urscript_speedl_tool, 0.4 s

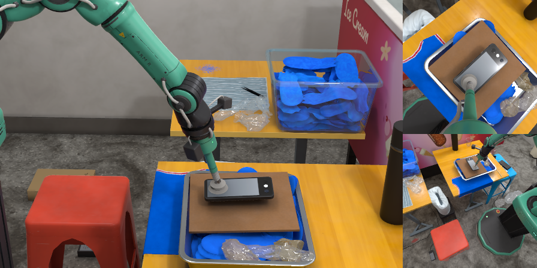R 51 768 1236, 27 94 19, 77 -10 -63, 0. Camera 1509, 0 45 89, 100 -1 0

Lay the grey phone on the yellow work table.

speedl(in_tool([0.031, 0.003, -0.053, -0.38, -0.02, 0.00]), a=5)
rq_move(255)
